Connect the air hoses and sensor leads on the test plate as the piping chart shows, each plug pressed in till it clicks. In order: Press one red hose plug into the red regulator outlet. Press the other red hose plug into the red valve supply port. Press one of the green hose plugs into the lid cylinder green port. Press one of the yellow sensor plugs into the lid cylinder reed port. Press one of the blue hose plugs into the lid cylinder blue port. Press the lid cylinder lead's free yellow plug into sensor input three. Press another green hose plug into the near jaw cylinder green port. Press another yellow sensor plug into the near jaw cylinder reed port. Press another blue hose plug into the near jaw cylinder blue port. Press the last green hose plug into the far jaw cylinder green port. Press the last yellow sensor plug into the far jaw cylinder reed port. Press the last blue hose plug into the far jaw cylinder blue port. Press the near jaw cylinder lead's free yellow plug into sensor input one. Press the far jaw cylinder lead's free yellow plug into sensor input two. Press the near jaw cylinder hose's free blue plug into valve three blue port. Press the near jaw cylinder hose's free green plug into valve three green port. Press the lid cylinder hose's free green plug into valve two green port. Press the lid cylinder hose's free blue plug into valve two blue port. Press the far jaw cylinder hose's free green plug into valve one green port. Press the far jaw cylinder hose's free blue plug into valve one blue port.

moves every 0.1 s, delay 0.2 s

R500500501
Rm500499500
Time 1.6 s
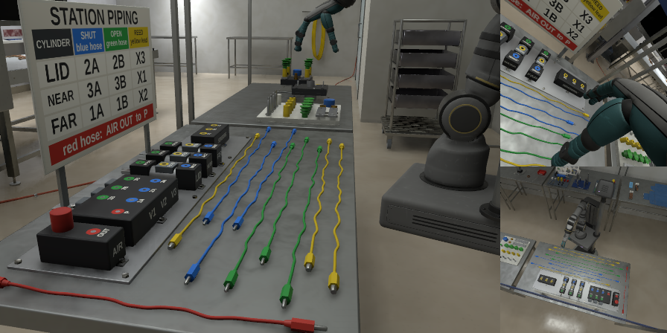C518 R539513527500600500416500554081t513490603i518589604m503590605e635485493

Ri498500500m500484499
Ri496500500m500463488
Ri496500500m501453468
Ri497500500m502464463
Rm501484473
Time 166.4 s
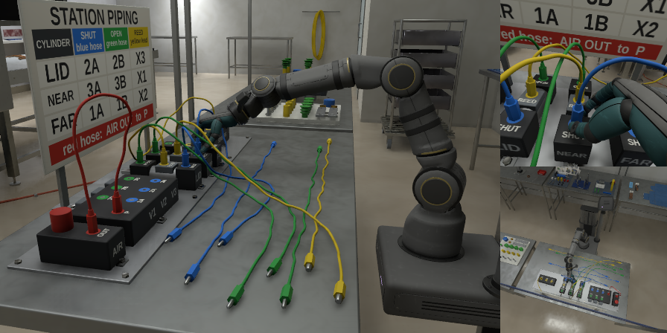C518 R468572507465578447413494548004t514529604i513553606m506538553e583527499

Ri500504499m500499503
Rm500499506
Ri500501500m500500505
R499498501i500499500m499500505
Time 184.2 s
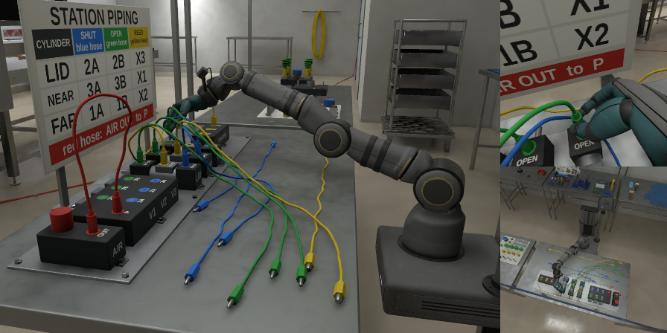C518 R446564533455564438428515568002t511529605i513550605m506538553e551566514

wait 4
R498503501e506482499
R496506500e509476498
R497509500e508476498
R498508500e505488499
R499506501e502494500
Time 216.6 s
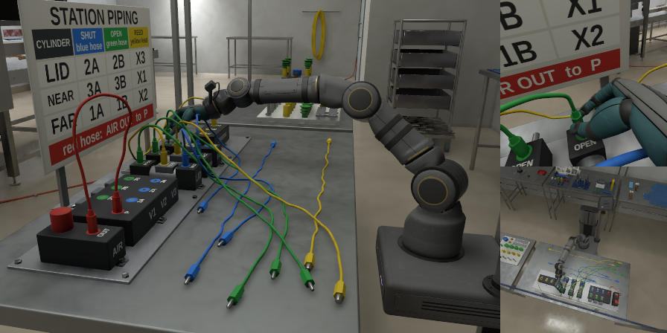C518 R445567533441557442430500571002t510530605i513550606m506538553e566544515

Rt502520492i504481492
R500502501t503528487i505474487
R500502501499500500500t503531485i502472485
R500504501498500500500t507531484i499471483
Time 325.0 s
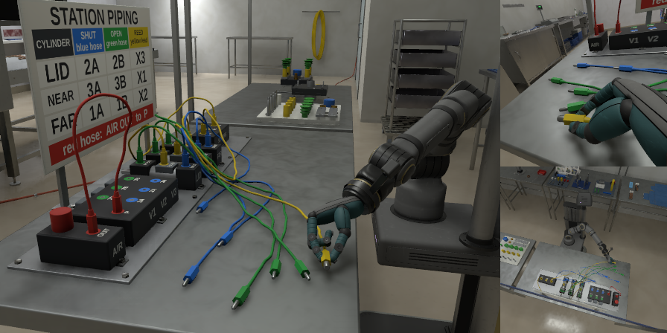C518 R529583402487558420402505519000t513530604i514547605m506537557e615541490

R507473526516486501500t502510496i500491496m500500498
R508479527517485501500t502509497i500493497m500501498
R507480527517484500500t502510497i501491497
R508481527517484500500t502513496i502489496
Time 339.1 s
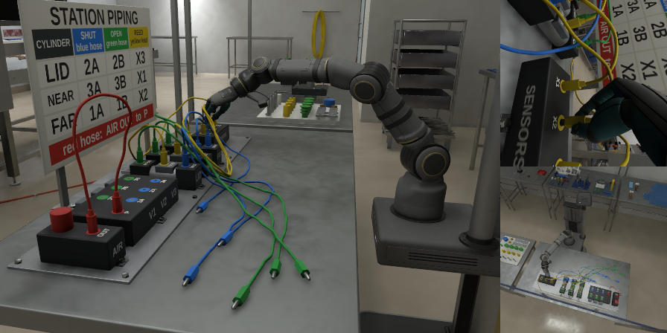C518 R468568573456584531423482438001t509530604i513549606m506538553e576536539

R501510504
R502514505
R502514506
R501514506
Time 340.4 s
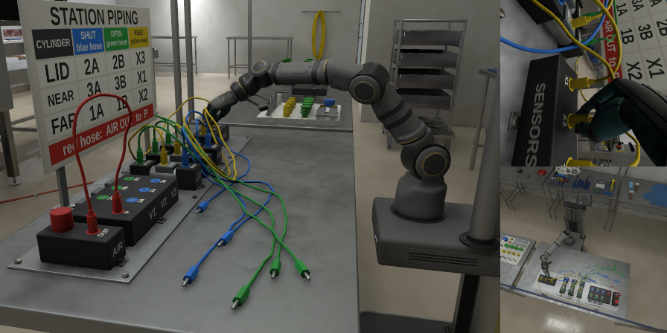C518 R469572573457585530423483438000t506533603i513551606m506538553e576536539

R500499501
R500498501
R500497501
hold
hold
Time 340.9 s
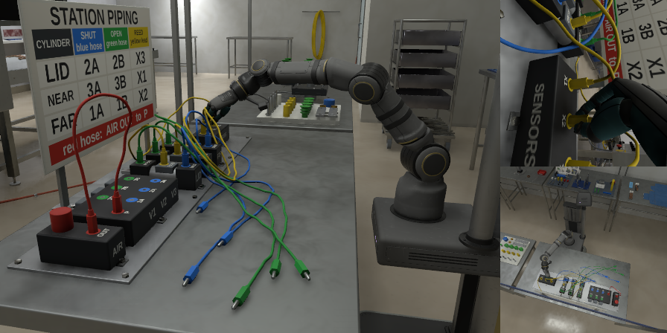C518 R469571573458585530423484439000t506533603i513551606m506538553e575536539

hold
R501499501t509526487i506468483
R501499500t507513495i503482492m500498503
R501498499t506497500i500499498m500500505
R503494497t505491501i498506499m500500505
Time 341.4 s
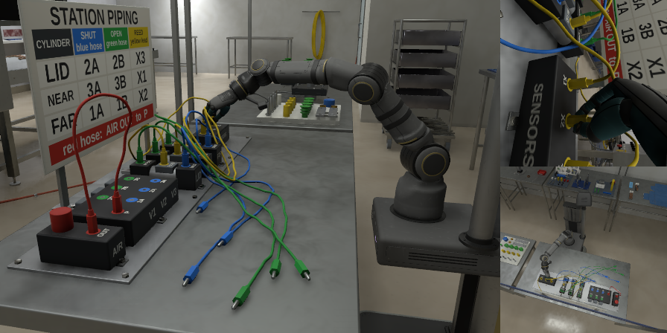C518 R469571573458586531423484439000t507532603i514550606m506538553e575536539

R507482494t505490501i498506499m500500506
R511468492t504491501i498505500m500500505
R514454492499500500500t501497500i499502500m499500505
R517447494497501499500m499501505
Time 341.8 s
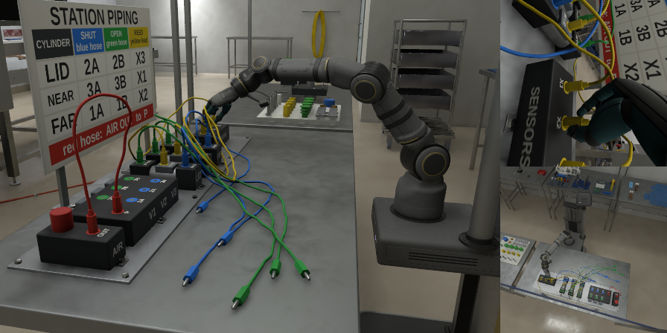C518 R469569573458585531422484439008t512525604i513555605m506537559e576535539

R522452502491504497500i500499500e507495503
R527465511485507495500t499501500m501500500e506496507
R530480519481509494500m500500498e506497510
R530488523479510494500
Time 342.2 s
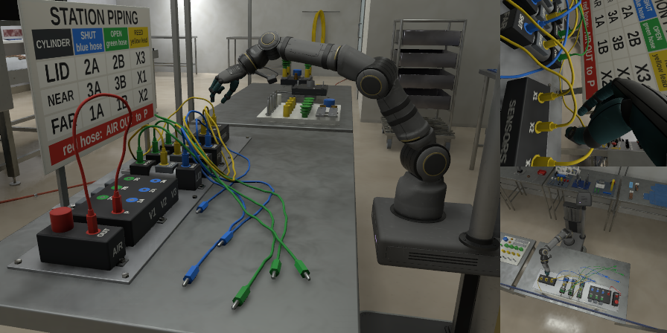C518 R477551571461588527421482442013t513522604i513557605m505537565e580532539

R530493524479510494500
R529495524479510493500
R529496524480509493500
R529496524479509493500
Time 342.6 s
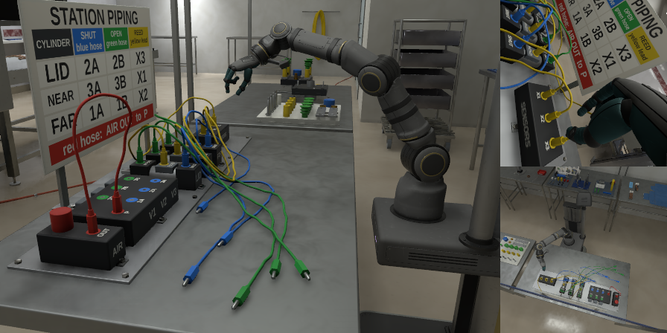C518 R486547577468594511414476455012t513522604i513556605m505537563e583531543

R529496524479509494500
R529496524479510494500
R528496525480510493500
R528497525480510493500
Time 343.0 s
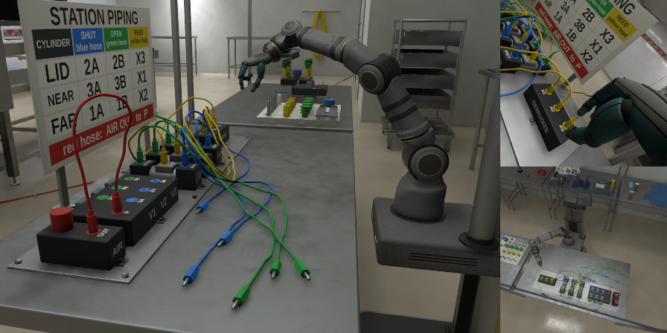C518 R498545585477596487407474474012t513522604i513556605m505537563e584531548

R528497526480510493500
R528497526479510494500
R528497527479509493500
R528498528479509493500
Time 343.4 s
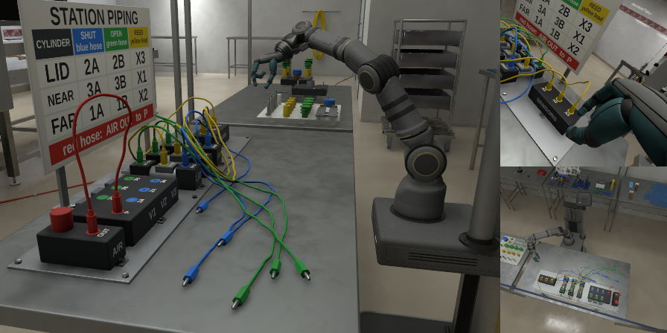C518 R508544594482592466403478492012t513522604i513556605m505537563e585532554

R527498528479509493500
R527498529480510494500
R527498529480510494500
R527499529480510494500
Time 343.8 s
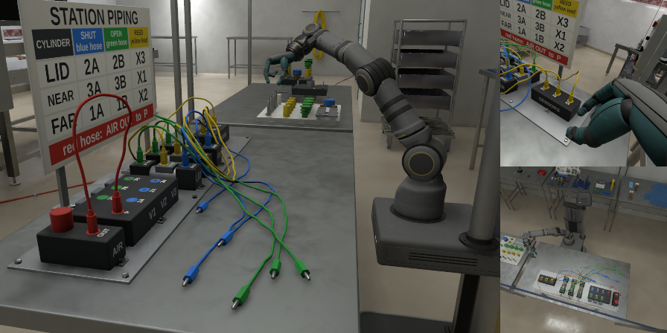C518 R518542603484582446401486508012t513522604i513556605m505537563e586535563

R526499529479510494500
R525499527480509494500
R521499523484507495500
R516499517488505496500
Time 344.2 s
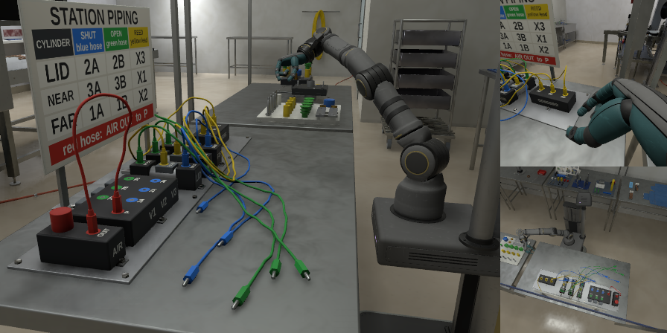C518 R527541612482568429403497522012t513522604i513556605m505537563e588539572

R508499510493503498500
hold
hold
hold
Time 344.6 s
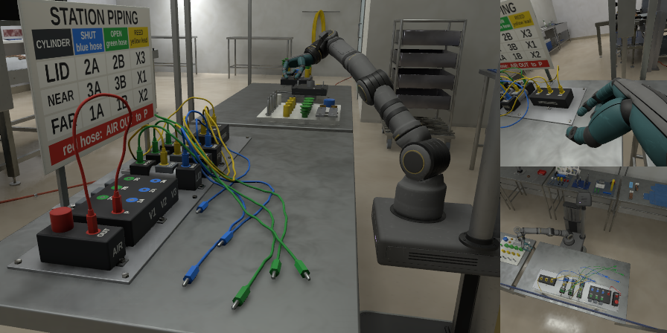C518 R532541618480559422404505528012t513522604i513556605m505537563e591545581

R500500500
hold
R500499500
R500494500e498494498
R500488499e497487498
R499481500e498479498
R499475500e500476501
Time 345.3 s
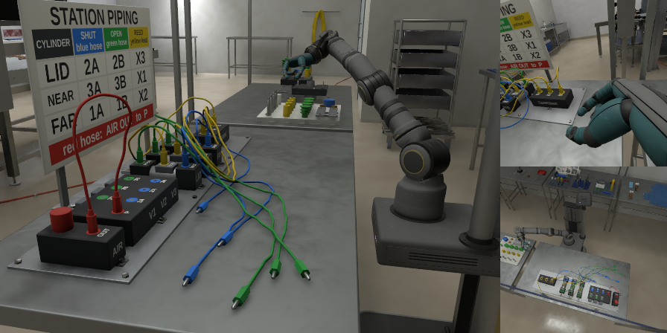C518 R532540618480558421404505528012t513522604i513556605m505537563e592545581

R500469501e502477505
R500467500e503478506
R500469500e502478505
R499472500e501476502
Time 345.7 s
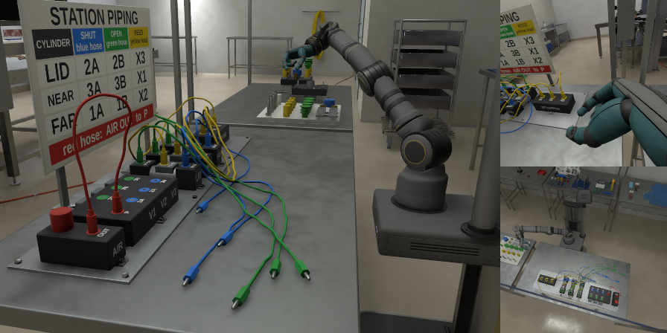C518 R532532618480558421404505528012t513522604i513556605m505537563e591537581

R500474500e500473500
R500474500e500474500
R500475500e500474499
R499475500e500475500
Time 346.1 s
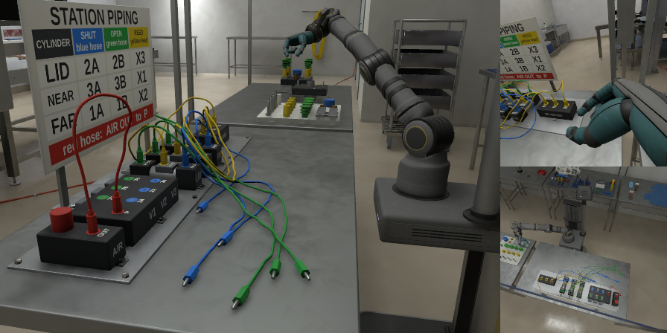C518 R532522618480558421404505528012t513522604i513556605m505537563e592529583

R499475500e500474500
R499475500e500474499
R500474500e500475500
R500475500e499474499
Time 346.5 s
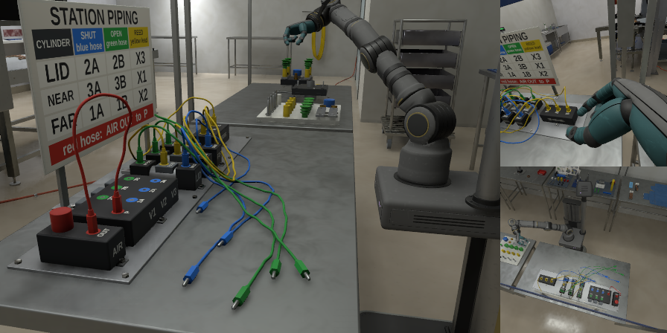C518 R532514618480558421404505528012t513522604i513556605m505537563e592520583

R500475500e500474500
R499475500e500474499
R499475500e499473499
R499479500e497470494
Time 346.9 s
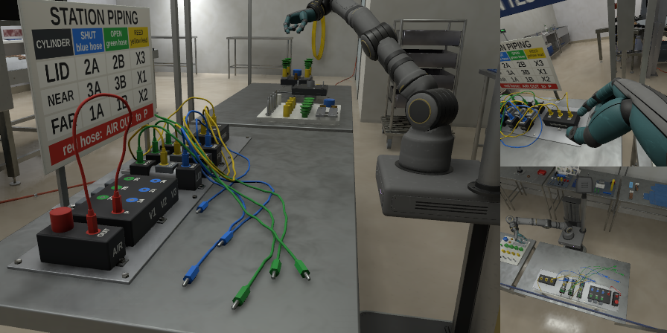C518 R532504618480558421404505528012t513522604i513556605m505537563e592511582

R500485500e497475494
Re498485496
hold
hold
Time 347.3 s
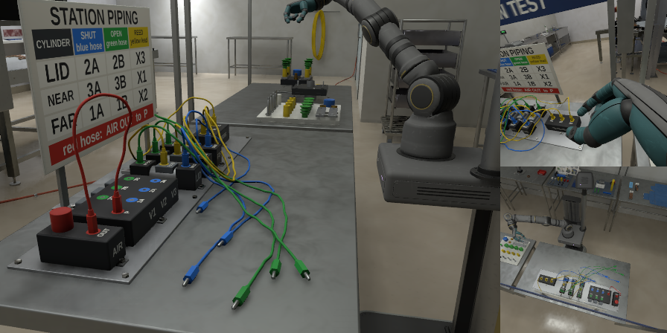C518 R532497618480558421404505528012t513522604i513556605m505537563e591501581

hold
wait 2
B500503500
B500510500
B500519500
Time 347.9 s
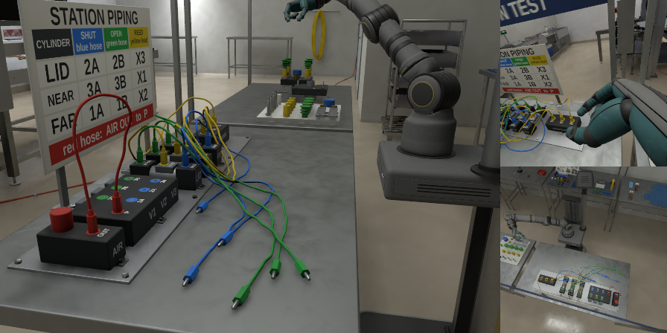C518 R532496618480558421404505528012t513522604i513556605m505537563e591500581

B500527500
B500534500
B500541500
B500547500
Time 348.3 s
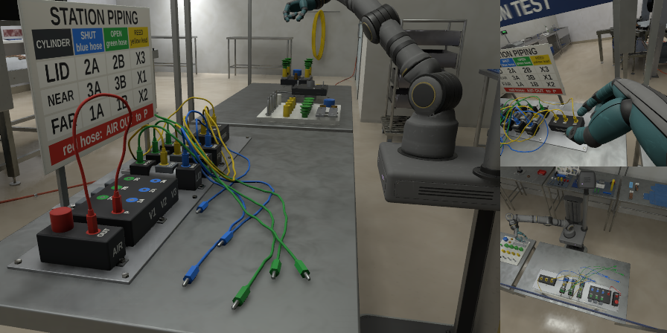C518 R532496614480558421404505528012t513522604i513556605m505537563e590500575

B500554500
B500559500
B500565501
B500569501
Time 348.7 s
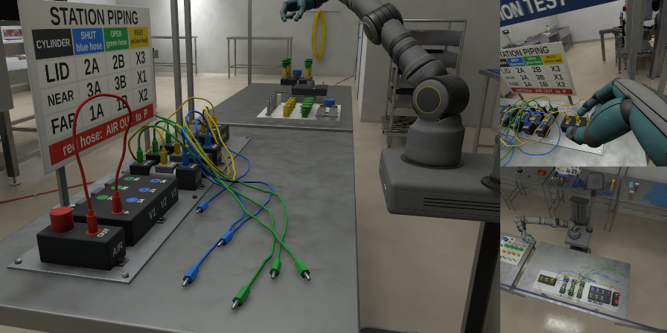C518 R528496597480558421404505528012t513522604i513556605m505537563e586500557

B500573500
B500575500
B500577500
B500579500
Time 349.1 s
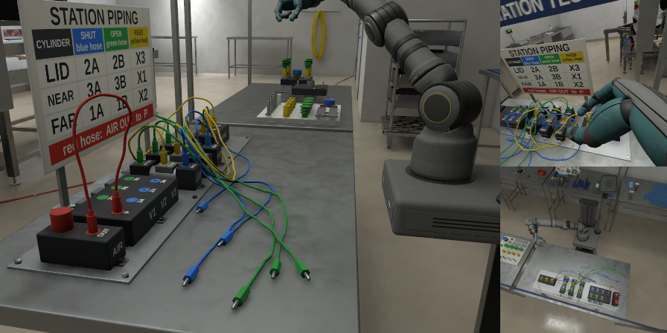C518 R522496567480558421404505528012t513522604i513556605m505537563e581500530

B500579500
B499578500
B499577500
B500575500
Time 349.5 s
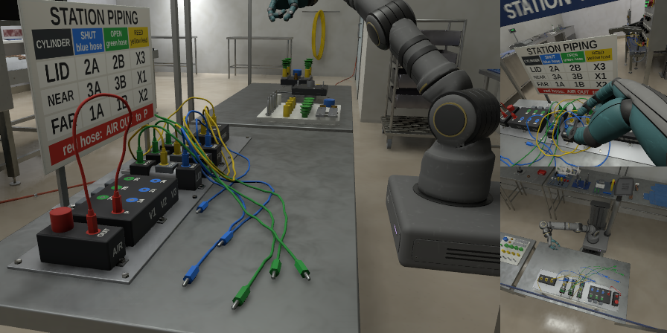C518 R517496541480558421404505528012t513522604i513556605m505537563e575500500

B500572501
B500568501
B500564500
B500559500
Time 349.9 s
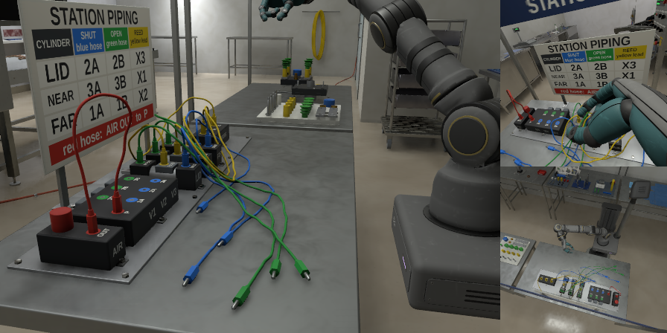C518 R510496507480558421404505528012t513522604i513556605m505537563e569500470

B500553500
B500547500
B500540500
B500532500
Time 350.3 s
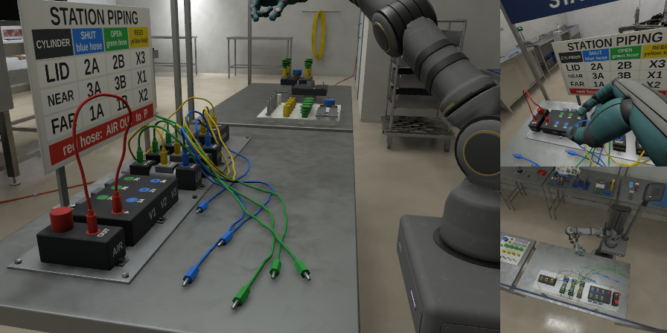C518 R506496483480558421404505528012t513522604i513556605m505537563e564500447

B500525500
B500517500
B500509500
hold
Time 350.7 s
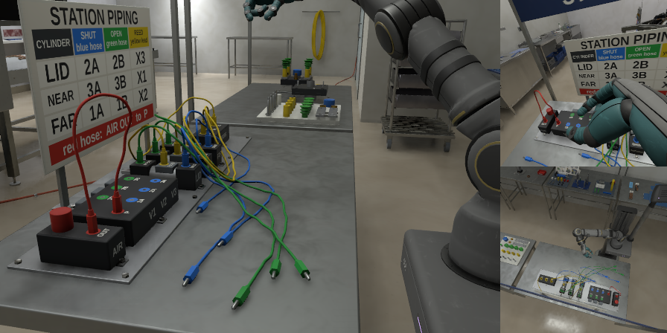C518 R503496471480558421404505528012t513522604i513556605m505537563e562500433

hold
hold
hold
R499501500
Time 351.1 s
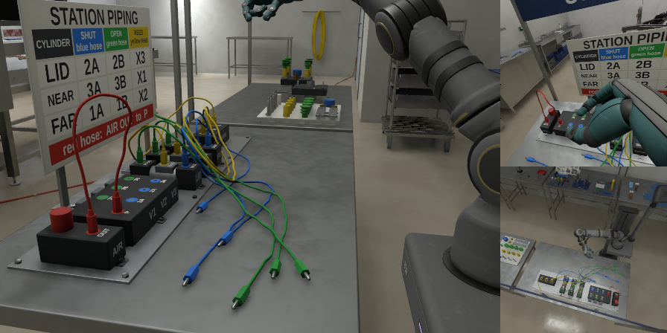C518 R502496468480558421404505528012t513522604i513556605m505537563e561500431

R496510501
R492521502
R487536502
R483546503
R481554504
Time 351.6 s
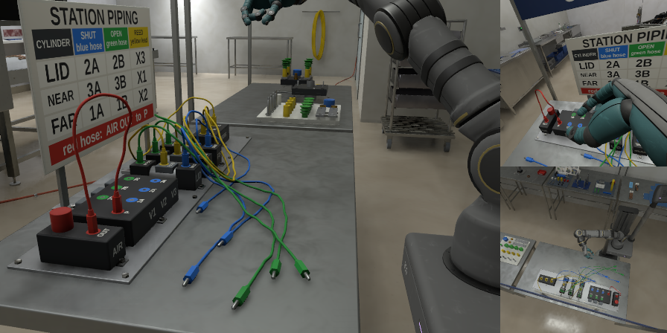C518 R502498468480558421404505528012t513522604i513556605m505537563e560499430

R480557505
R481558504
R481558504
R481558504e483520503
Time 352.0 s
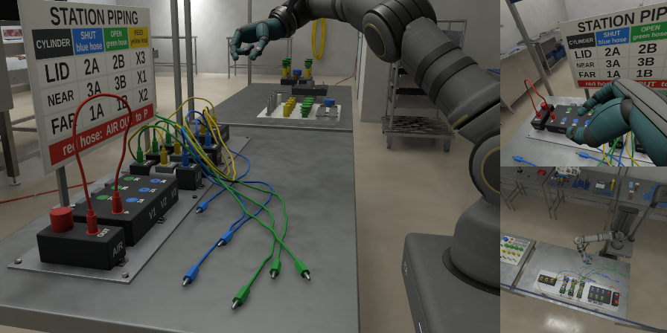C518 R496514469480558421404505528012t513522604i513556605m505537563e555500428

R481558505500501500500
R481558504
R482557504
R484557503
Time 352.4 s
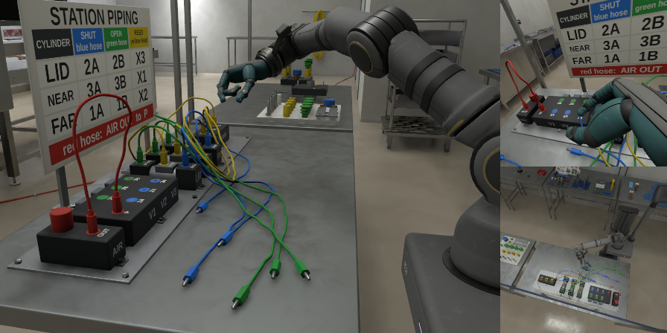C518 R489537471480558421404505528012t513522604i513556605m505537563e550507429

R485557504
R488555503
R491551502
R495542501
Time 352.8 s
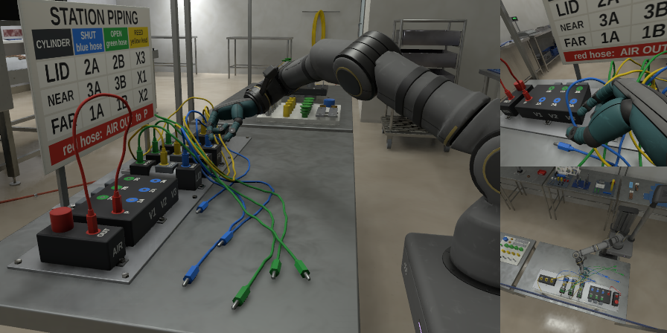C518 R483558472480558421404505528012t513522604i513556605m505537563e546517432

R497532500
R499519501
R500509500
hold
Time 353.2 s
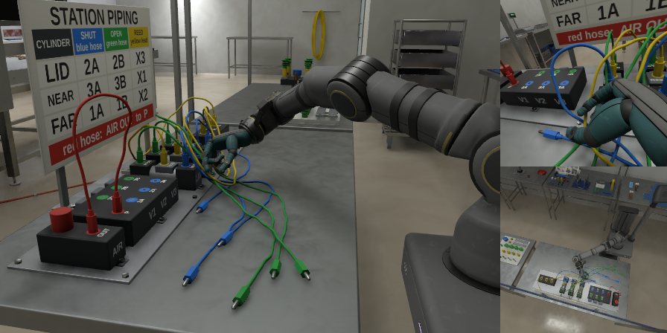C518 R480573473480558421404505528012t513522604i513556605m505537563e545525435

hold
hold
hold
R502498490e492490489
R505498479
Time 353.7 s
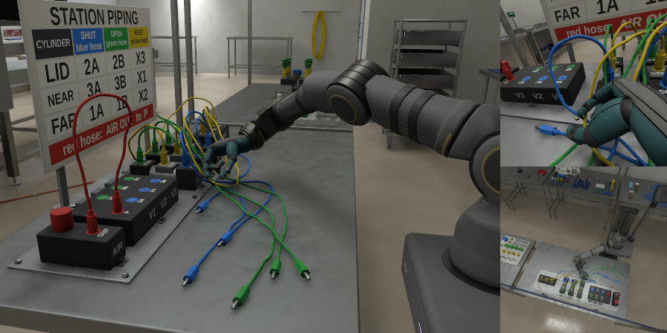C518 R480576473479558421404505529012t513522604i513556605m505537563e545526435

R503500468
R499504465
R487511471500499499500
R479517479500498499500
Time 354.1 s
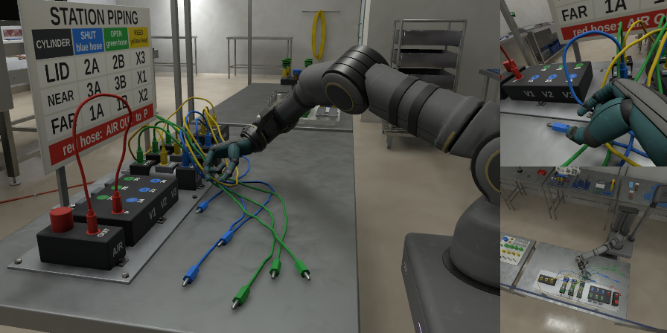C518 R481576467479558421404505529012t513522604i513556605m505537563e542521430

R480521488
R488521492
R499517495m501499499
R506513495
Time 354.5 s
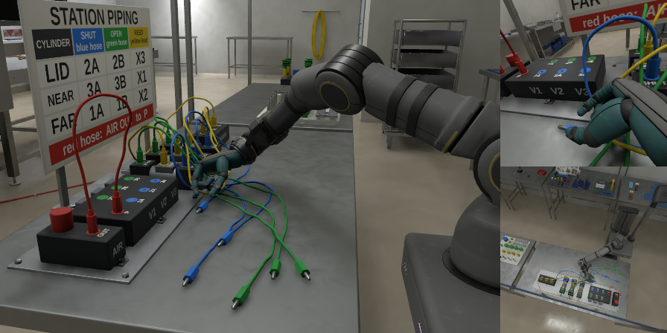C518 R475582459481558421404505527012t513522604i513556605m505537563e539520426

R509508496
R509505496
R505505498
R500506499
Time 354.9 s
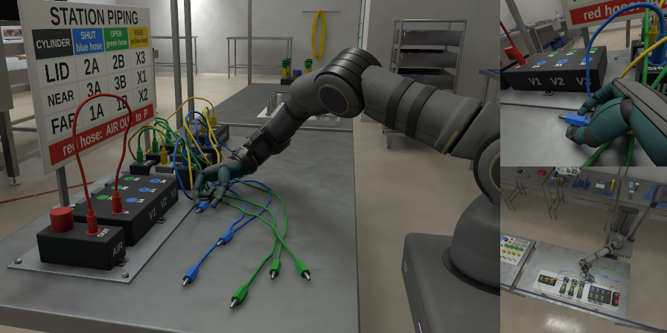C518 R477586457480558421404505528011t513522604i513556605m506536562e538521426

hold
Rm499500500
hold
Ri499502500m499501501
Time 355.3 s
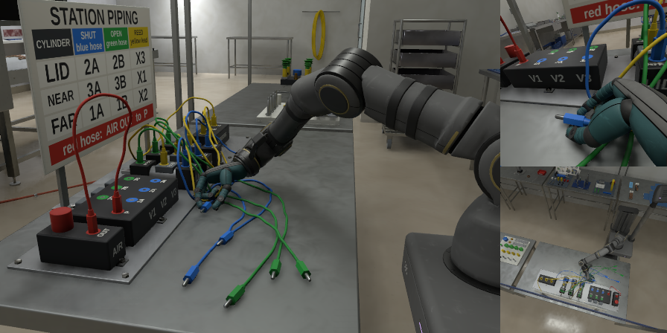C518 R478587457480558421404505528010t513522604i513555605m506536561e538521426

hold
Rt500503500i499499500m500501501
Rt500505500i500497500
Rt500505500
Rt500505500i500496500
Rt500504500i500496500
Rt500500499i499499500
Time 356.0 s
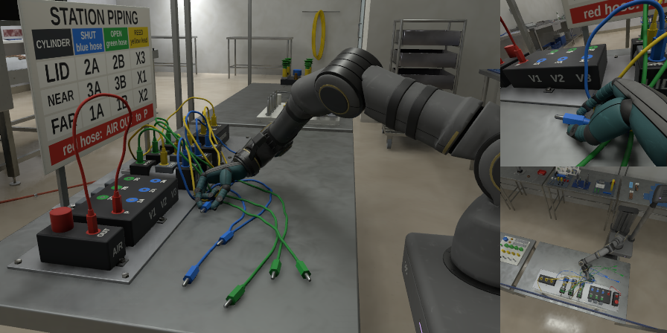C518 R478587457480558421404505528006t513526604i514554605m505536561e538521426

R499503499t501509497i501491497m500501500
Rt501518493i502482493m500500498
Rt502524491i503477490m500500497
Ri504478491
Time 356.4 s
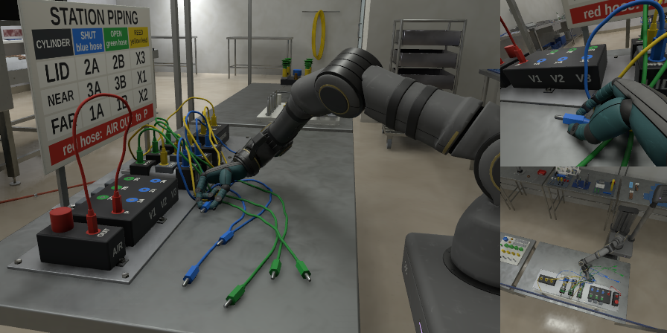C518 R478587457480558421404505528004t513528604i513553606m505536561e538521426

R499501499m500500497
R498491496
R498480493501499499500m500500497
R497469490505498500500
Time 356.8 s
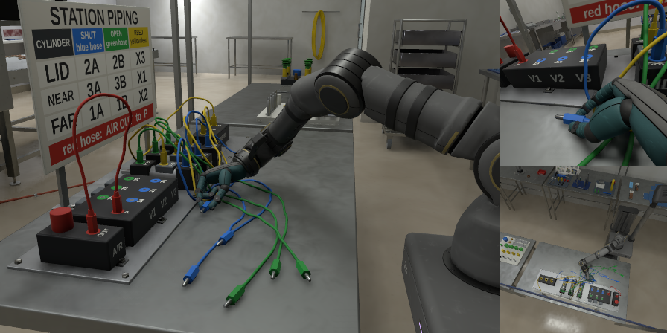C518 R478587457480558421404505528001t513530604i513550605m505536559e538522426

R497467490510496500500t503517494i503486495e499474479
R496472491514495501500t504519493i503484494m500500498
R497480493517494501500t504522491i503482492m500500498
R497485494518494501500t504524490i503479490m500500498
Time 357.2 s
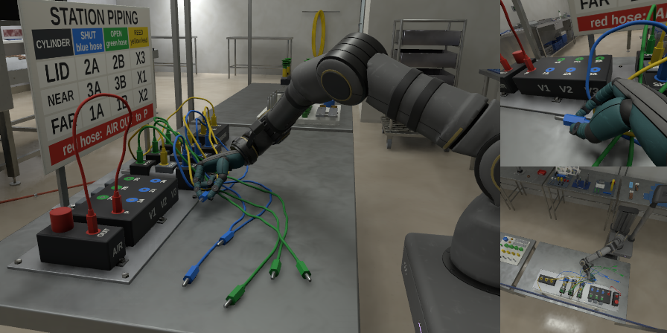C518 R477580455481561423404504526002t511529604i513549605m505537556e538514422

R498487495518494500500t504522492i502481492m500501498
R498487495518494500500t505523490i501480491
R498488495518494500500t506521491i502482492
R498488495518493501500t506524490i504480491
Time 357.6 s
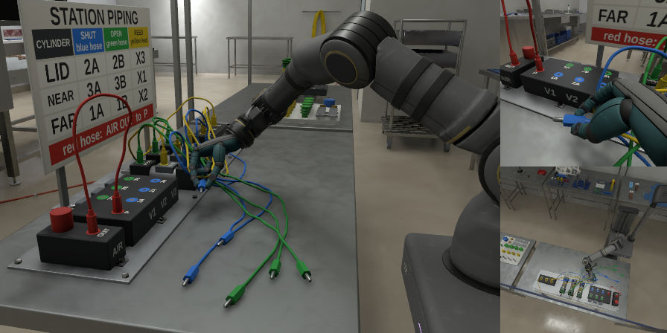C518 R476573453486577437402498520001t509529604i514549605m505537554e538507414

R498488494518493501500
R498488495519494501500
R498488494519494500500i502480491
R498488494519494500500e505487478
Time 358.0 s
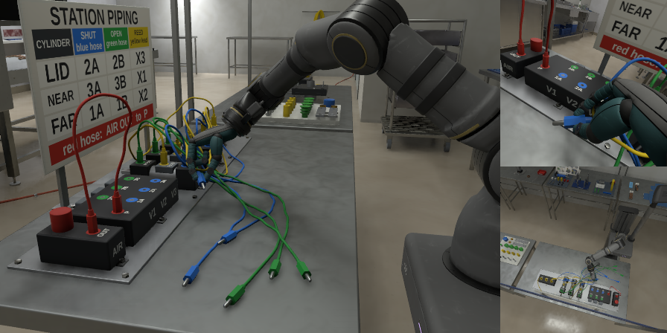C518 R475569452489588455401493511000t506531604i515549605m505538553e540502408

R498488494518494500500t508520493i503482493e505488479
R498488495518494501500t508514496i501489496e506488479
R498488495518494501500t507511497i500491497
R499489495518494500500
